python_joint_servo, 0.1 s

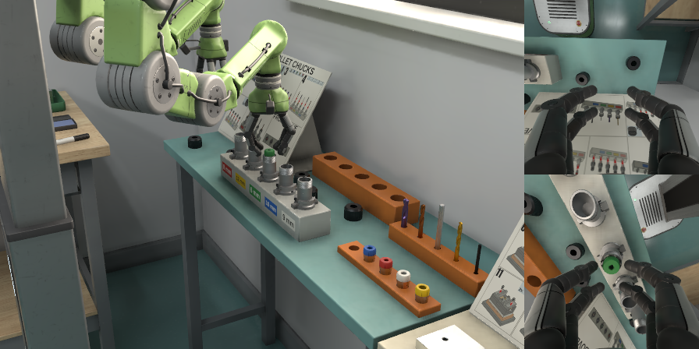R joints -36 -10 63 53 129 135 8, 431 59 133, 0 0 -100, -92 38 -1, 37, tips 18 -27 146, 18 26 147, -18 19 146, -18 -19 146. L joints 32 -12 72 54 61 -149 -61, 441 423 187, 1 0 -100, 0 100 0, 42, tips 18 29 146, 18 -29 147, -18 -29 146, -18 29 146. Torso joints 843. Base. Camera -199 -1179 655, 41 83 -39, 89 -45 -1
right.servo_j([-0.636, -0.169, 1.106, 0.921, 2.257, 2.356, 0.148])
right.gripper.move(0.037)
right.move_thumb(0.018, -0.027, 0.146)
right.move_index(0.018, 0.026, 0.147)
right.move_middle(-0.018, 0.019, 0.146)
right.move_ring(-0.018, -0.019, 0.146)
left.servo_j([0.562, -0.213, 1.255, 0.939, 1.071, -2.599, -1.063])
left.gripper.move(0.042)
left.move_thumb(0.018, 0.029, 0.146)
left.move_index(0.018, -0.029, 0.147)
left.move_middle(-0.018, -0.029, 0.146)
left.move_ring(-0.018, 0.029, 0.146)
torso.move(0.843)
base.move(0.000, 0.000, 0.000)

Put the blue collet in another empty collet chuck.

right.servo_j([-0.636, -0.172, 1.116, 0.921, 2.251, 2.365, 0.142])
right.gripper.move(0.033)
right.move_thumb(0.018, -0.024, 0.146)
right.move_index(0.018, 0.025, 0.147)
right.move_middle(-0.018, 0.023, 0.146)
right.move_ring(-0.018, -0.023, 0.146)
left.move_thumb(0.019, 0.030, 0.147)
left.move_middle(-0.018, -0.028, 0.146)
